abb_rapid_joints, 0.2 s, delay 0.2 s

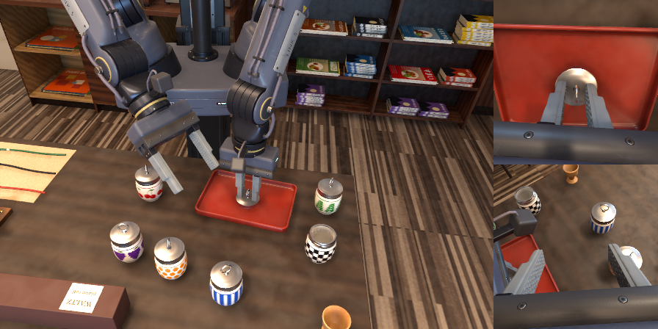R joints -9 41 5 111 -42 -8 4, 536 3 943, 52 53 -67, 72 -70 0, 75. L joints -13 52 -3 105 -35 32 20, 445 106 809, 0 1 -100, -38 -93 0, 22. Torso joints 530. Camera 1036 54 1371, -77 6 -63, 6 100 3
T_ROB_R: MoveAbsJ [-9.4,40.7,5.1,110.9,-41.7,-8.0,3.6], vmax, fine, tool0;
T_ROB_R: g_MoveTo 75.0;
T_ROB_L: MoveAbsJ [-13.2,52.1,-2.9,104.6,-34.7,32.3,20.3], vmax, fine, tool0;
T_ROB_L: g_MoveTo 21.7;
Set_torso [530.3];

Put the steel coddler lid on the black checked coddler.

T_ROB_R: MoveAbsJ [-9.3,40.7,5.2,110.8,-41.7,-7.9,3.7], vmax, fine, tool0;
T_ROB_L: MoveAbsJ [-13.2,52.0,-2.9,104.6,-34.7,32.3,20.3], vmax, fine, tool0;
T_ROB_L: g_MoveTo 0.0;
